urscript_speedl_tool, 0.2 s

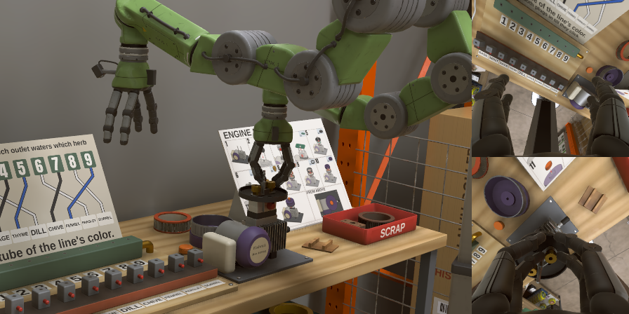R 104 443 1826, 0 100 0, 100 0 6, 12, tips 18 -14 146, 18 14 147, -18 17 147, -18 -17 148. L -203 306 1616, 0 100 0, 31 0 95, 126, tips 18 74 147, 18 -74 147, -18 -74 147, -18 74 147. Base. Camera 635, 1 21 98, 100 -5 0

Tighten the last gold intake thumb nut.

speedl(in_tool([0.001, 0.021, -0.003, -0.01, 0.02, 1.04]), a=5) # right
rq_move(249) # right
set_thumb([0.000, 0.014, -0.010]) # right
set_index([0.000, -0.037, -0.015]) # right
set_middle([0.000, -0.026, -0.014]) # right
set_ring([0.000, 0.023, -0.016]) # right
speedl(in_tool([0.000, 0.003, 0.000, 0.00, 0.00, 0.00]), a=5) # left
rq_move(0) # left
set_thumb([0.000, 0.000, 0.000]) # left
set_index([0.000, 0.000, 0.000]) # left
set_middle([0.000, 0.000, 0.000]) # left
set_ring([0.000, 0.000, 0.000]) # left
set_base([0.000, 0.000, 0.00])
